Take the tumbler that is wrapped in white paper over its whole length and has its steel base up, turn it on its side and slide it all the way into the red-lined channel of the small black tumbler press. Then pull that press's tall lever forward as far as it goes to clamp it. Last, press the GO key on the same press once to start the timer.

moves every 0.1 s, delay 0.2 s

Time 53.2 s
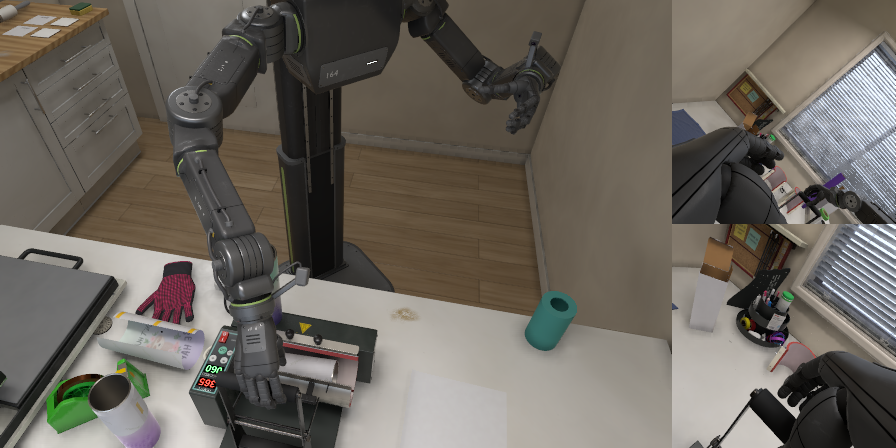C545 R475666332518598500501499400049t513508605i517569605m503570605r490570602l477570592e435605423 L575610444407502464464491593080t513510603i518411604m503411605r489410602l476412586e602650545

R502519515506503500500t500502500i500499500m500499500e504504500
R504512523509504500500t500509499i500495499m500497499e498498500
R507508530513505500500t500501500i500499500m500499500r500498500l500499500e495494501
R508509537516505500500t500506499i500495500m500498499r500494500l500495500e493495502
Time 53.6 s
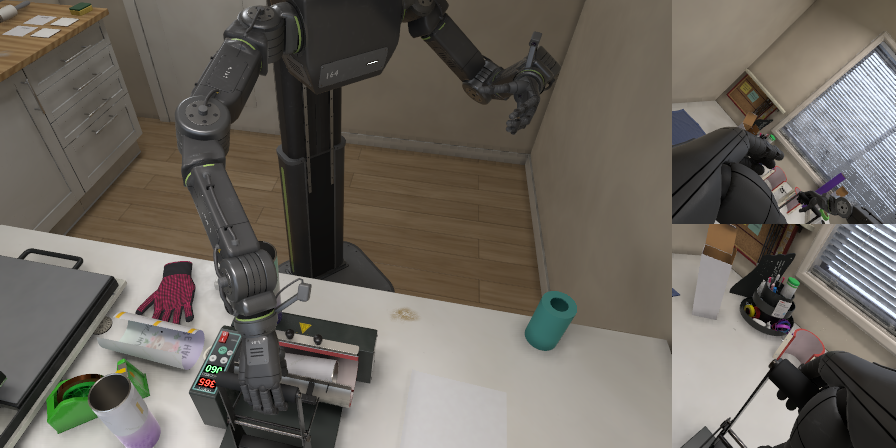C545 R475675335518598503499504400043t513512605i517568605m504566605r490567602l477568592e438610423 L575610444407502464464491593080t513510603i518411604m503411605r489410602l476412586e602650545

R510510540517506499500t500497500i500499500m500501500r500500499l500501500
R510512541518506499500t500498500i500498500r500501500l500501500
R510515541518506498500r500503500l500503500
R510518540519506498500l500501500
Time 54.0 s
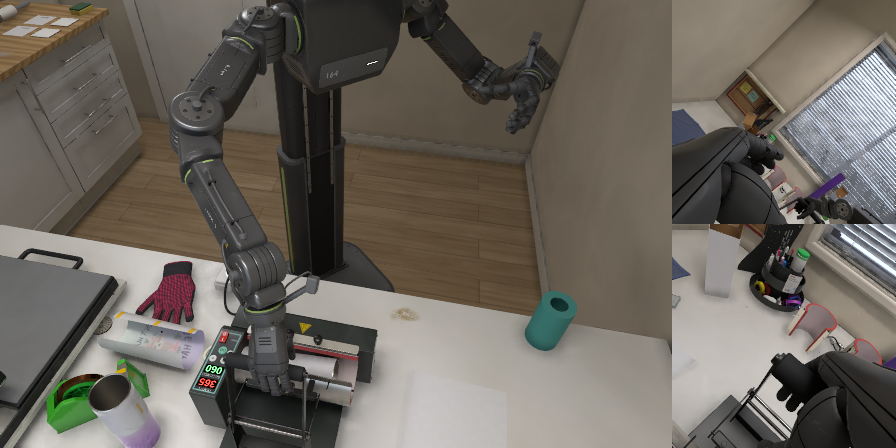C545 R477678345519596518493520402037t513515604i517566605m504565605r490564602l477566592e435608424 L575610444407502464464491593080t513510603i518411604m503411605r489410602l476412586e602650545

R510522539519507498500i501499501
R510524538519507497500
R510526536518507497500
R509526534517507497500l500499500
